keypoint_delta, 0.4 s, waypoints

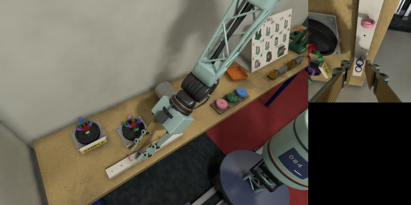R -19 661 283, -55 75 -36, 55 0 -84, 32. Camera 718, 4 78 63, 100 -5 0

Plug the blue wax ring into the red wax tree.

R499495500508500491495501510
